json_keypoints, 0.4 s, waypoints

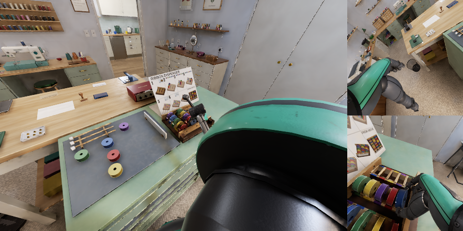R 365 -582 74, 39 -8 -92, -20 -98 0, 33, tips 15 13 125, 15 77 126, 6 45 62, -10 43 56, -22 41 51. L 396 451 455, 0 0 -100, -100 0 0, 96, tips 15 12 123, 21 -106 124, 4 -106 125, -13 -107 122, -28 -104 102. Base. Head -48 37. Camera 102 -64 562, 50 -59 -63, -74 -67 4
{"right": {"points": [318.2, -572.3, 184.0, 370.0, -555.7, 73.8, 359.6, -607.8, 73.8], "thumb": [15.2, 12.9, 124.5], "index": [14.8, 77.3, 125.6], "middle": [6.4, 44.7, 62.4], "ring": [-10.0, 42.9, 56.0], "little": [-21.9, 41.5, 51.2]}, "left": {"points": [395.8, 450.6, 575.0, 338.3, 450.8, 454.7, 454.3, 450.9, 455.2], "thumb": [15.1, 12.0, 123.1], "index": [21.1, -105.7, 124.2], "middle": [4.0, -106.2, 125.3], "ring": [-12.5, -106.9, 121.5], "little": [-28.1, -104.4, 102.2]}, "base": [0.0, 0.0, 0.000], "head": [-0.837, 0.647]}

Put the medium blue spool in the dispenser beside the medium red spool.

{"right": {"points": [293.9, -567.9, 164.3, 361.0, -562.2, 63.3, 353.6, -599.1, 63.3], "thumb": [16.0, 25.1, 123.2], "index": [16.8, 65.6, 124.3], "middle": [6.4, 44.8, 62.3], "ring": [-10.2, 43.1, 55.8], "little": [-21.5, 41.5, 51.1]}, "left": {"points": [395.8, 451.0, 574.8, 338.3, 451.2, 454.6, 454.3, 450.9, 455.1]}, "base": [0.0, 0.1, 0.000]}
